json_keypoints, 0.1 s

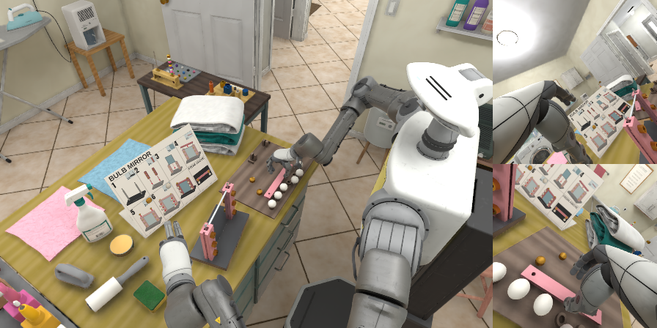R 508 -213 78, 0 0 -100, 100 -2 0, 46, tips 14 20 134, 26 82 136, 7 82 135, -11 44 71. L 541 382 333, 50 -41 -77, -60 48 -64, 104, tips 9 10 133, 26 -112 135, 6 -113 135, -11 -43 71. Base. Camera 157 669 1120, 35 -60 -72, -87 -50 -1
{"right": {"points": [507.9, -213.9, 197.9, 474.8, -212.8, 78.0, 540.4, -214.0, 77.8], "thumb": [13.6, 20.0, 134.1], "index": [25.6, 82.0, 135.8], "middle": [6.6, 81.7, 135.2], "ring": [-10.9, 43.5, 71.2]}, "left": {"points": [481.0, 430.9, 424.6, 503.9, 412.0, 292.9, 577.7, 352.4, 372.4], "thumb": [8.7, 10.1, 133.0], "index": [25.8, -112.5, 134.8], "middle": [6.5, -112.6, 135.3], "ring": [-11.0, -43.1, 71.3]}, "base": [0.0, 0.0, 0.000]}

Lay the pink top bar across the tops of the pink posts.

{"right": {"points": [508.7, -215.1, 189.0, 475.9, -214.0, 68.9, 541.6, -215.3, 69.0], "thumb": [13.3, 20.2, 134.1], "index": [25.4, 81.2, 135.8], "middle": [6.5, 81.2, 135.1], "ring": [-10.9, 43.5, 70.7]}, "left": {"points": [481.0, 431.1, 424.5, 503.9, 412.4, 292.8, 577.6, 352.7, 372.1], "thumb": [8.8, 9.9, 133.1], "ring": [-11.0, -43.1, 71.2]}}
